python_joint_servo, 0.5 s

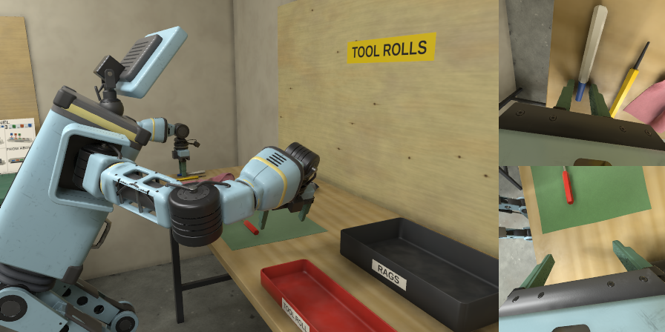R joints 102 66 -63 95 108 -86 -62, 516 -340 103, 2 47 -88, 100 -1 1, 110. L joints 109 78 -85 75 89 -84 -1, 473 615 15, -1 0 -100, 3 -100 0, 29. Torso joints 347. Base. Camera 50 -1236 501, 37 90 -24, 92 -39 -2
right.servo_j([1.781, 1.159, -1.106, 1.660, 1.883, -1.496, -1.089])
right.gripper.move(0.110)
left.servo_j([1.905, 1.359, -1.477, 1.312, 1.558, -1.460, -0.022])
left.gripper.move(0.029)
torso.move(0.347)
base.move(0.000, 0.000, 0.000)

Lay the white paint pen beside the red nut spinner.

left.servo_j([1.903, 1.358, -1.476, 1.311, 1.557, -1.459, -0.023])
left.gripper.move(0.025)
